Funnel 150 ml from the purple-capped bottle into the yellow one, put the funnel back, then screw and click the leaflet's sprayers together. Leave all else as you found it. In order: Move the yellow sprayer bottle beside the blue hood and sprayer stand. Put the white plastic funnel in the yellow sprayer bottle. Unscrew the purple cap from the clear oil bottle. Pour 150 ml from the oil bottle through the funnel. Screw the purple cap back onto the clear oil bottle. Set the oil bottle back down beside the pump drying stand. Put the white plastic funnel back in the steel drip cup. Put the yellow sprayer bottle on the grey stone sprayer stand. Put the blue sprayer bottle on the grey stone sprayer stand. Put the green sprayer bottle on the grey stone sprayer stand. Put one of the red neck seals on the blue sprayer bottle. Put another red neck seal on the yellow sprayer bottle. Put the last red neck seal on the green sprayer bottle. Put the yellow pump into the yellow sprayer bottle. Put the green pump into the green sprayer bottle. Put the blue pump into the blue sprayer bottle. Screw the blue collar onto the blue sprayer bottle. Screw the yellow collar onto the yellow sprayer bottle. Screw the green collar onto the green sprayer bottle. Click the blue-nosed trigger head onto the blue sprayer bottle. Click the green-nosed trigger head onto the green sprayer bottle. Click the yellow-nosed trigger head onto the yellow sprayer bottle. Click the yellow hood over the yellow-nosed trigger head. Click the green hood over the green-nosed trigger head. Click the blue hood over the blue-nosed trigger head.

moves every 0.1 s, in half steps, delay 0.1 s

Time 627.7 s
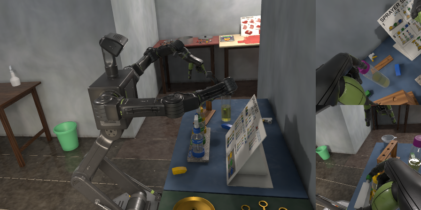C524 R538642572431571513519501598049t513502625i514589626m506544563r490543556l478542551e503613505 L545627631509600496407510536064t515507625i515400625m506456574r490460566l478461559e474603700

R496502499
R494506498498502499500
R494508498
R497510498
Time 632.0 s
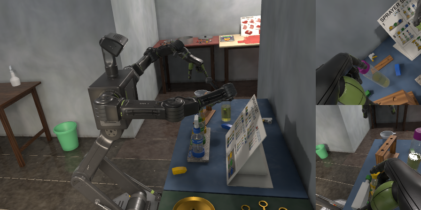C524 R538650572431571513520501598065t516492624i515601625m506543569r490541560l478540555e503618505 L545627631509600496407510536064t515507625i515400625m506456574r490460566l478461559e474603700

R493498495t499501500m500500505r500501503l500500502
R489482488499504497500r500500502
R486452474496512492500r500500502l501500501
R486424457492524487500l501500501
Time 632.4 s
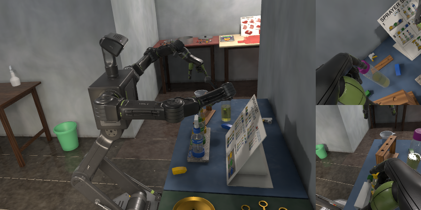C524 R537647571432572514522502598064t515493624i515600625m506543574r490541564l478540558e503617502 L545627631509600496407510536064t515507625i515400625m506456574r490460566l478461559e474603700

R483406437487534484500r500499501e455434396
R477402424482540480500l500499501e440424393
R476408415481544478500e430424401
R477424406481544478500e420436409
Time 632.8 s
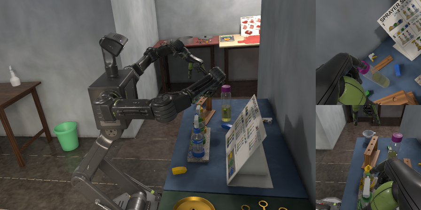C524 R534628557448583521547508588064t515493624i515600625m506543574r490540566l479539559e493604481 L545626630509599496407510536064t515507625i515400625m506456574r490460566l478461559e474602700

R476450394482542480500e413460414
R474472383484540481500e407474419
R473490377484536484500
R473498377484536481500
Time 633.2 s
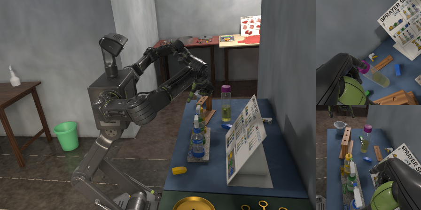C524 R531620533468592523573508567064t515493624i515600625m506543574r490540566l478539559e474594461 L545627631509600496407510536064t515507625i515400625m506456574r490460566l478461559e474603700

R474504378482538480500
R474510385482542480500
R475520398480544479500e408518461
R477528409478546480500e417522469
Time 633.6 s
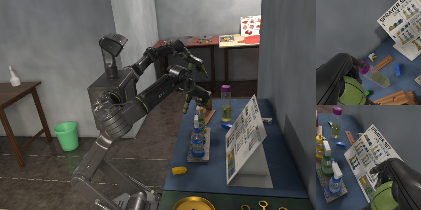C524 R527622507489598518591503541064t515493624i515600625m506543574r490540566l478539559e453597448 L545626630509600496407510536064t515507625i515400625m506456574r490460566l478461559e474603700

R479534420478546480500e428526477
R484532435482540480500
R489522456487528487500
R492512473491516492500
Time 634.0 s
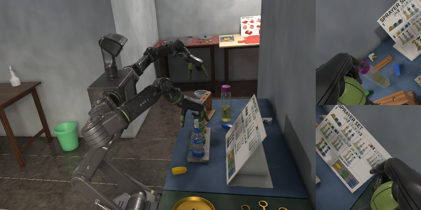C524 R524629491508600504599492511064t515493624i515600625m506543574r490540566l478539559e437602442 L545626630509600496407510536064t515507625i515400625m506456574r490460566l478461559e474602700

R495504489495506497500
hold
R499498502
hold
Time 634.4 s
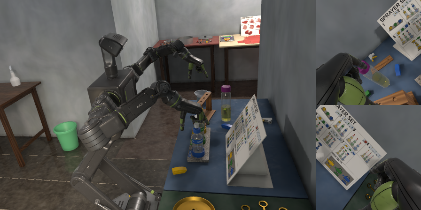C524 R523630488510599501599490507064t515493624i515600625m506543574r490540566l478539559e434604442 L545626630509600496407510536064t515507625i515400625m506456574r490460566l478461559e474602700

B502501500
B509506499
B520513498
B532520498
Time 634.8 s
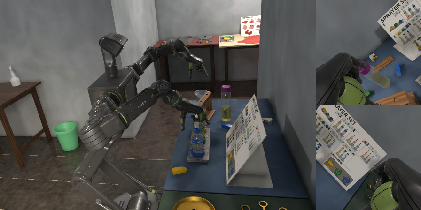C524 R525630489511599501599489507064t515493624i515600625m506543574r490540566l478539559e436604443 L547626631510599496407510536064t515507625i515400625m506456574r490460566l478461559e476602700

B541526497
B548530496
B551532496
B553533496
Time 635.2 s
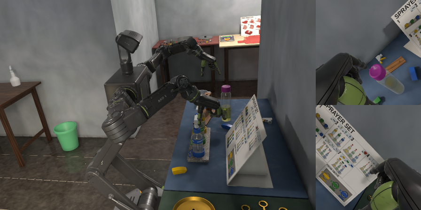C524 R545630497510600501599490506064t515493624i515600625m506543574r490540566l478539559e453604450 L569627639509600496408510537064t515507625i515400625m506456574r490460566l478461559e495603708

B552533496
B547530496
B541526497
B532520498
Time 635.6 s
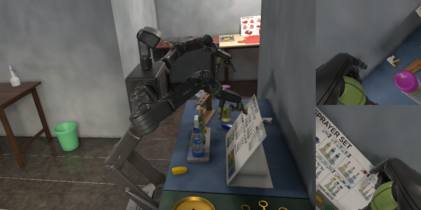C524 R568630506510600501599490505064t515493624i515600625m506543574r490540566l478539559e475604460 L594627647509600496408510538064t515507625i515400625m506456574r490460566l478461559e521602717

B522514498
B511507499
hold
hold
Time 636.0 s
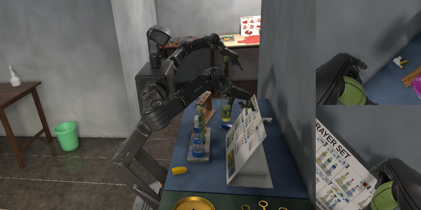C524 R577630509510600501599490504064t515493624i515600625m506543574r490540566l478539559e485604465 L602627651509600495408510538064t515507625i515400625m506456574r490460566l478461559e533603722

hold
hold
hold
hold
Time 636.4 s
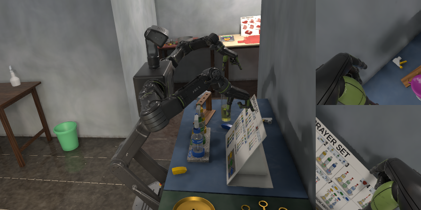C524 R576630509510599501599490504064t515493624i515600625m506543574r490540566l478539559e485604465 L601626650509599496408510538064t515507625i515400625m506456574r490460566l478461559e533602721

hold
hold
L502492494502506497500t500499500
L511486488503514495500t500489500i500510500
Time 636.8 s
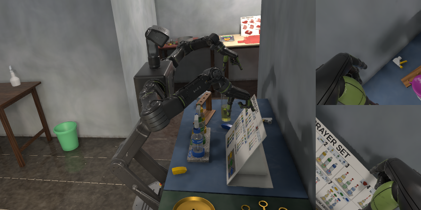C524 R576630509510599501599490504064t515493624i515600625m506543574r490540566l478539559e485604465 L602626650509599496408510539064t515507625i515400625m506456574r490460566l478461559e533603722

L521476476507528490500
L531466468509540484500t500498500i500503500
L542462456511550481500t501491500i501509500m500500499r500499499l500500499
L551466447512554479500t500498500i500502500m500500501r500499500l501500500
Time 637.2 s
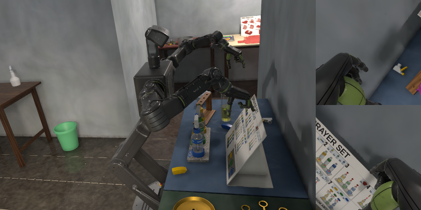C524 R576630509510599501599490504064t515493624i515600625m506543574r490540566l478539559e485604465 L608621644517598498422515560052t515499625i515408626m506456574r490460566l478461559e537600719

L564476435512554479500t501486500i501513500m500500499r500500499l501500499
L574488427512554479500t500503499i500498499m500500501r500500501l500500501e569482438
L574504427512552479500t500504499i500496499e566490436
L569524431511548481500l500500501
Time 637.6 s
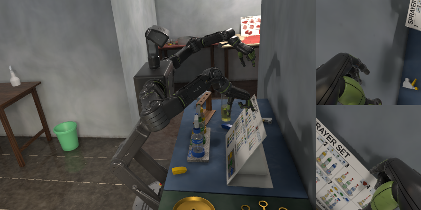C524 R576630509510599501599490504064t515493624i515600625m506543574r490540566l478539559e485604465 L624617630531595497455517588041t516491625i515416626m506456574r490460566l479461559e550596708

L553556447509538484500
L537586464507532486500
L524606480506526487500
L517618485505522489500e518554488
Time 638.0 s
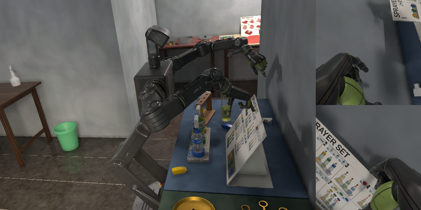C524 R576630509510599501599490504064t515493624i515600625m506543574r490540566l478539559e485604465 L635631619539592493483514597048t515496624i515411625m506456575r490460566l479461560e561601698

R499498502 L515622486504522491500e517556485
L516622484504522491500e515558481
L516622484504522491500e518560474
L515622486506522492500
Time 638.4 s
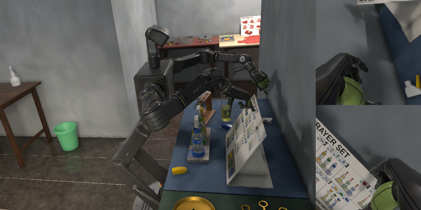C524 R576630509510600501599490504064t515493624i515600625m506543574r490540566l478539559e485604465 L640658615544589490500512599048t515496624i515411625m506456575r490460566l479461560e565613694

L512612486506520492500
L511602488503518492500
L508572491502514494500
L503544495502508497500
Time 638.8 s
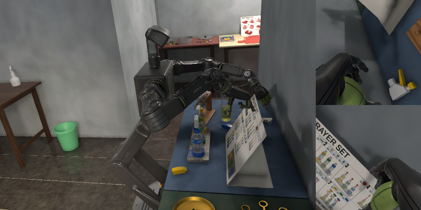C524 R576630509510599501599490504064t515493624i515600625m506543574r490540566l478539559e485604465 L643681612547587485515508599048t515496624i515411625m506456575r490460566l479461560e568627688

L501518498
hold
hold
hold
hold
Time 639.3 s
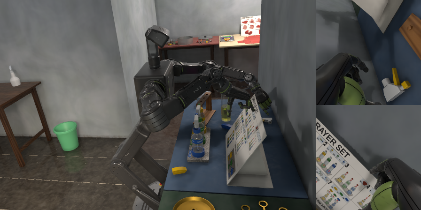C524 R576630509510599501599490504064t515493624i515600625m506543574r490540566l478539559e485604465 L643685611547587485517507598048t515496624i515411625m506456575r490460566l479461560e568632685

hold
L501496503
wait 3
L500508500500502500500
L503522499
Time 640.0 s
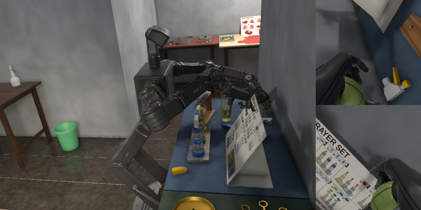C524 R576630509510599501599490504064t515493624i515600625m506543574r490540566l478539559e485604465 L644685611547587485517507598048t515496624i515411625m506456575r490460566l479461560e568631685

L508538498e506518477
L512548496
L511550498499500497500
L508544498
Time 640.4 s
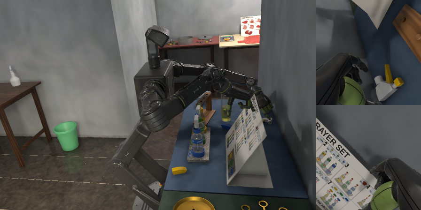C524 R576630509510599501599490504064t515493624i515600625m506543574r490540566l478539559e485604465 L646695611547587485518507598048t515496624i515411625m506456575r490460566l479461560e569635681

L507532500
L504518501
L500508500
hold
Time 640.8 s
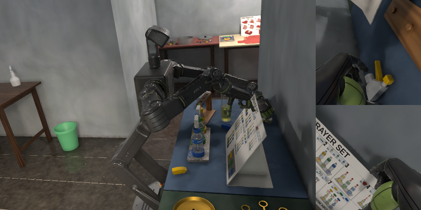C524 R576630509510599501599490504064t515493624i515600625m506543574r490540566l478539559e485604465 L648701610548586484518508598048t515496624i515411625m506456575r490460566l479461560e569640676

hold
hold
Lt500486500i500513500
hold
Lt500487500i500513500
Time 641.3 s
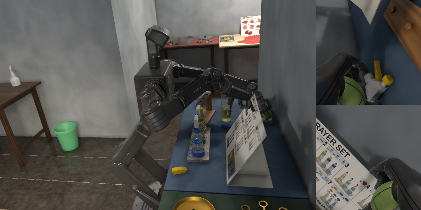C524 R576630509510599501599490504064t515493624i515600625m506543574r490540566l478539559e485604465 L648701610548586485518507598038t515489624i515418625m506456575r490460566l479461560e569641676

Lt500499500i500502500
Lt501494499i501507499m500500498r500500498l500500499
Lt501485497i502515497m500500497r500500497l500500497
Lt501480496i502519496m500500497l501500497
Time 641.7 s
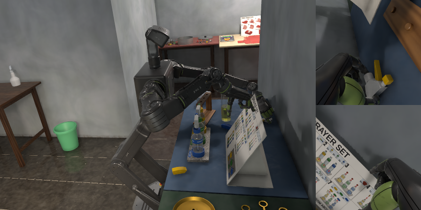C524 R576630509510599501599490504064t515493624i515600625m506543574r490540566l478539559e485604465 L648701610548586485518507598028t515483624i516424625m506456574r490460565l479461559e569641676

Lm500500497r500500497
Lt501479496i502521496m500500497r500500497l501499498
Lm500500497l500500498
L499492502m500500497r500500497l500500498
L499482502m500500497l500500498
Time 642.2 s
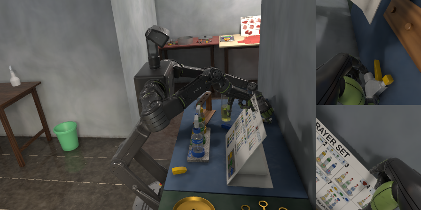C524 R576630509510599501599490504064t515493624i515600625m506543574r490540566l478539559e485604465 L648701610548586485518507598026t515482624i516426625m506456569r490460561l479460555e569641676

L497470508t502478495m500500497r500500497l500499498
L495460518500498500500
L492462543500494500500m500500497r500499498l500499498e489472544
L488474574500488500500e480476561
